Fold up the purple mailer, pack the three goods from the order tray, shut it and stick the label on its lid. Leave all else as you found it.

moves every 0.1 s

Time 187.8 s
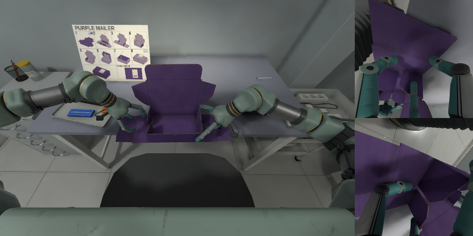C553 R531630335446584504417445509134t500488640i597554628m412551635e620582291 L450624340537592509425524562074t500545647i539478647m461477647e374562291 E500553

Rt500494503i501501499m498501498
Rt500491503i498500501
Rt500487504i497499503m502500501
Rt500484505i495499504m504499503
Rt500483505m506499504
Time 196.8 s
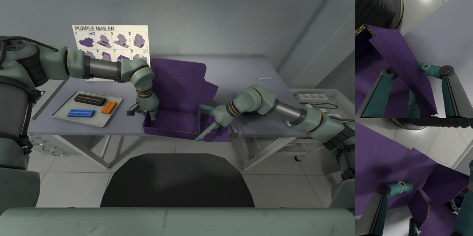C553 R532630335446584505417446511134t500489641i597554628m409549635e620582291 L468624346500600500400500508005t500518645i505496642m495496642e408540319 E500553

R508501495t500496501m502502500 L499500500i482511486m518512486
R517492492t500499501m500501500 L499502500t500483491i483511488m517511487
R524480481m500499500 L499504500t500484492i484510489m516510488
R522470472501497500500t500499500m500499500 L499505499t500484492i485509490m515510489
R511464467504491496500t500482503i489494510m509495507 L499505498t500485492m514509490
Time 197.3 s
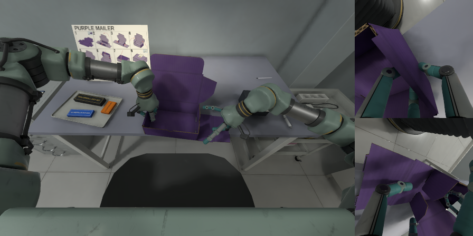C553 R539624328446584503416446509135t500487641i596554628m409549635e626578285 L468626346500600500400500508005t500519645i505497642m495497642e408541318 E500553

R499465470507482492500t500468504i482491514m514495509 L499504498i486508490
R487467479511475489500t500460504i480490515m515494510 L499503499t500485493i486508491
R481471486512471487500t500463502i484492510m512495507 Lm514508491
R477473489513469487500t500476501i490495506m508497504 Li487508491
R476474490513468486500i494497503m505498502
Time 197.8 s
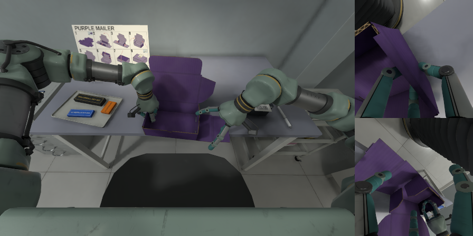C553 R535612321459591500412460473139t500439647i575543645m426542645e623568293 L468628346500600500400500508005t500519646i505497642m495497642e408542318 E500553

R473476489514469486500m503499501 Lm513508491
R468478489514469486500i498499501 L500498498
R458484489513470487500
R447490490512471487500i498499501m501499501e433470550
R438496489512473488500i497498501m503498501
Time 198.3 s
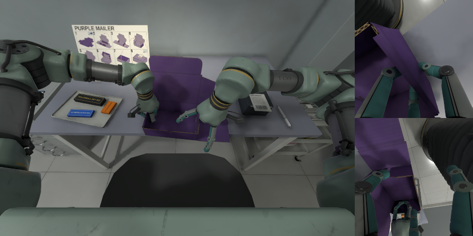C553 R517604316479598505432489427137t500435647i571541646m429541647e603557313 L468628345500600500400500508005t500519646i506497642m495497642e408542318 E500553

R434499489512474488500i495497500m505497500
R433500489512475489500i494497500m506497500
R432501489511475489500i494497500m506497500
R432501489511475489500i495497500m505497500
R433502489511475489500i495497500m505497500
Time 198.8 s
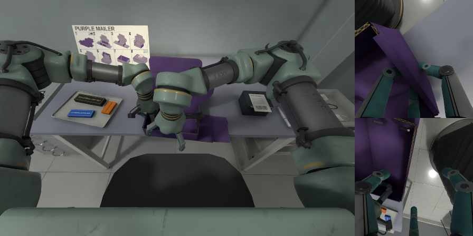C553 R489606312492598517464513407123t500436647i562536647m438536647e563546326 L468628345500600500400500508005t500519646i506497642m495497642e409542318 E500553

R436503492510477491500i494497500m506497500
R439506497509481493500t500499500i495497500m505497500
R447511506506488495500
R456515512503494498500
R473511512
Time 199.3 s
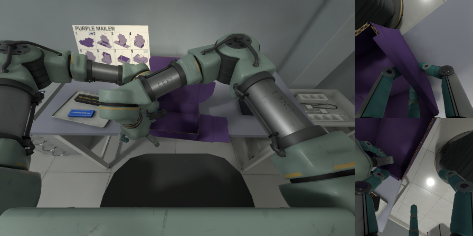C553 R465610314497597525487524404115t500435647i557533647m443533647e533541324 L468628346500600500400500508005t500519646i505497642m495497642e409542318 E500553

hold
R498500501
R501499499
hold
R501499499
hold
R502499499
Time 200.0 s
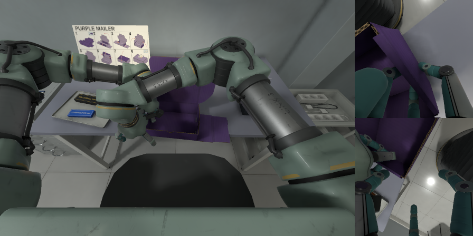C553 R463611315496597525487524404115t500435647i557533647m443533647e531543324 L468628345500600500400500508005t500519646i506497642m495497642e409542318 E500553

L501498499
hold
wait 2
R502504499500499500500
R502510499500497500500
R502514499
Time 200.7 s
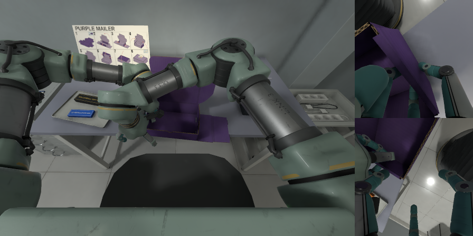C553 R464612315496597525487524404115t500435647i557533647m443533647e531544324 L468628345500600500400500508005t500519646i506497642m495497642e409542318 E500553

R501513500
R501512499
R501511499
R501510499
R501511499t500502500 Li486508491m514508490
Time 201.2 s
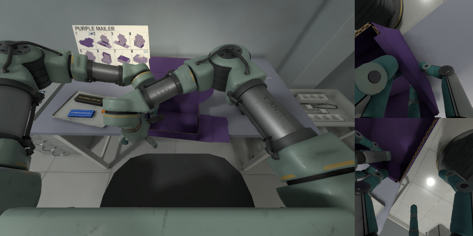C553 R464617315495596526489525404117t500432646i557533647m443533647e531547324 L468628346500600500400500508005t500519646i505497642m495497643e409543319 E500553

R501512500 Lt500484492
R501513500t500505501
R502513501
Rt500507502
Rt500509503
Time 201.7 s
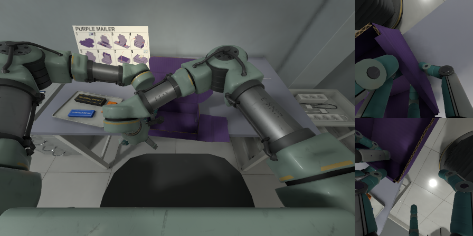C553 R463619315495595530489530405118t500430645i557533647m443533647e529547324 L468628346500600500400500508005t500519646i505497642m494497643e409543319 E500553

R502511502t500510503
Rt500511503
Rt500512503
Rt500512503
Rt500513503
R502513501t500514503
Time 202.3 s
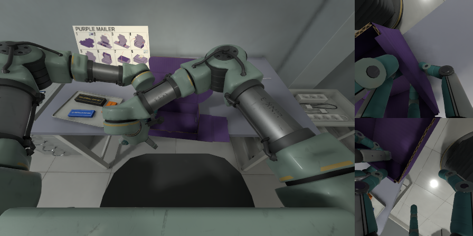C553 R463619316495595532489531406118t500431646i557533647m443533647e529547324 L468628346500600500400500508005t500519646i505497642m495497643e409543319 E500553

R502515501t500514503
R502516500t500515503
R503517501t500516503
R503517501t500517503
Rt500519503
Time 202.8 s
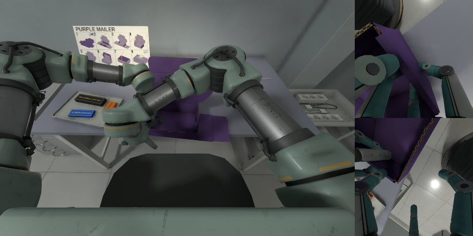C553 R463619316494594534489533406118t500430646i557533647m443533647e528547325 L468628347500600500400500508005t500519646i505497642m494497643e409543320 E500553

hold
Rt500520503
Rt500521503
Rt500522503
R503517501t500523503 L501499498
R503518500t500524503 L501500498
R503520500t500525503
R503521499 L501501498
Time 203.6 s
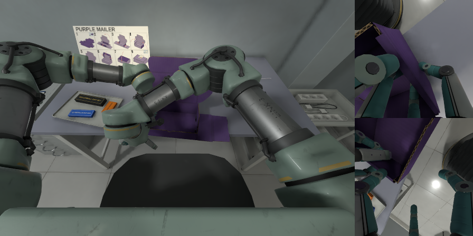C553 R463619316494594535488534407118t500430646i557533647m443533647e527547325 L468628347500600501400500508005t500519646i505497642m494497643e409543320 E500553

R503521499t500527503 L501502499
R503521499t500528503 L501503499
R503521500t500530503
Rt500531502
Rt500533502 Lm514508491
Rt500534502
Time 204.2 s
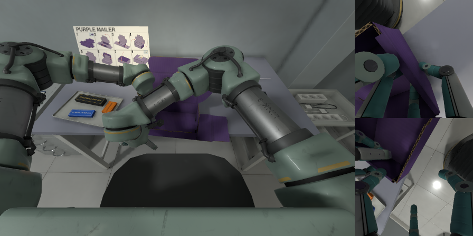C553 R463620316494593537488536407119t500429646i557533647m443533647e527548325 L468629347500600501400500508005t500519646i505498642m494497643e409543320 E500553

R503520500t500535502
Rt500536501 Lt500485493i488506492m513507492
Lt500488495i491505495m510505495
R502521500t500537501 Lt500490495i493503496m508504496
Rt500537500 Lt500491496i495503497m506503497
R501523499 Lt500492496i496502498m505503497
Lt500492497m505502498
R502524499 Li497501498m504502498
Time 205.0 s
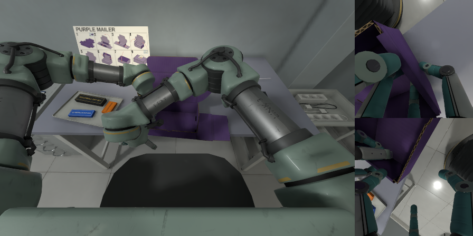C553 R462620317494593537488537408118t500430646i557533647m443533647e526548325 L468629347500600501400500508006t500520646i506497643m494497643e409544320 E500553

Lt500493497
Li497501499m504501498
Li497501499
Rt500537500 Lm503501498
Lm503501499
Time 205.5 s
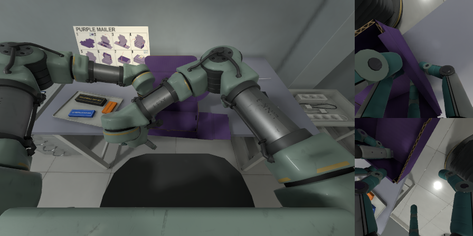C553 R462620317494592538488537408119t500430645i557533647m443533647e526548324 L468629347500600501400500508007t500520646i507497644m494497643e409544320 E500553

Rt500538500
Li497501499
R504522498 Lt500495498i498501499m502501499
R505518498 Lt500498500i499500500m501500500
R505514498 L501500498t500501500i501500500m499500500
R505509499 L501499499
R505505499 L501498499
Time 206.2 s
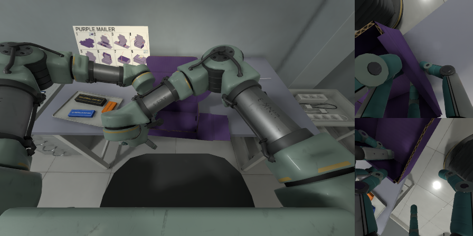C553 R462619316494593536488535407117t500432646i557533647m443533647e527547324 L468629346500600500400500508010t500522647i508496644m493496644e409543320 E500553

R504503498 L501497500
R503502497 L500496499
R502502496
R502503495
Rt500527498 Lt500498499
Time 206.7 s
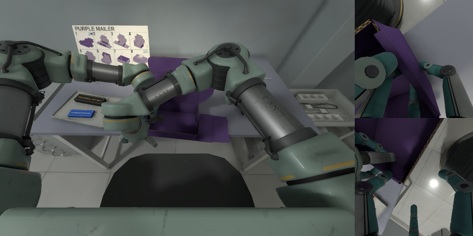C553 R463617316495595531488530405110t500442647i557533647m443533647e529546324 L468628345500600500400500508010t500522646i508496644m493496644e409543319 E500553

Rt500524498
Rt500521499 Lm500500499
Rt500519499 Li499500499
R501508495t500518499
Rt500516500
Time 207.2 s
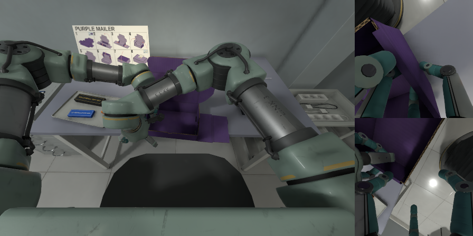C553 R463617316495595530488529405110t500443647i557533647m443533647e530546324 L468628346500600500400500508010t500521646i508496644m493496643e409543319 E500553

Rt500515500 Lm501500500
R501505495t500514500 Lt500503500i503498500m497498500
R501501496t500513500 Lt500504500
R501498497t500513500 Lt500504500i504498500m496498500
R501495498t500511500 Lt500500501i507496502m493496502
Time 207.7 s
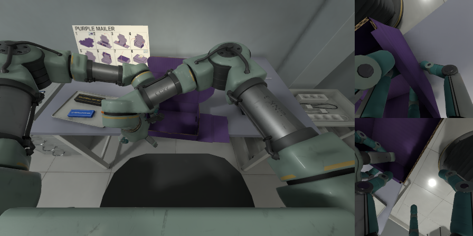C553 R464616316495596528489527404110t500443647i557533647m443533647e530546324 L468628345500600500400500508016t500525646i510494643m490494643e409543318 E500553

R501494498t500508500 Lt500497500i507496502m493496502
R501494498t500502500 L501499499t500497500i507496502m493496502
R501494499t500493500 Lt500498500i504497502m495498502
Rt500487500 Li503498501
Rt500487500 Li502499501
